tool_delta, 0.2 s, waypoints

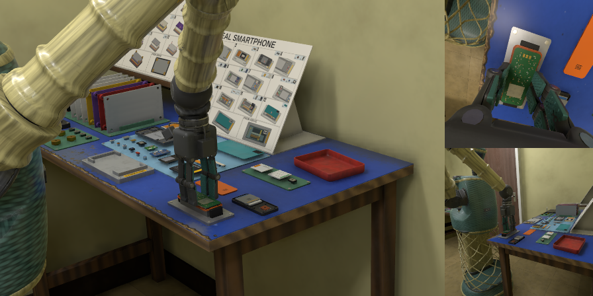R -86 601 1489, 0 100 0, 80 0 60, 41. Base. Camera 645, -2 32 95, 100 6 0

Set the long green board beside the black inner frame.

R500500485500500500494 B501500500
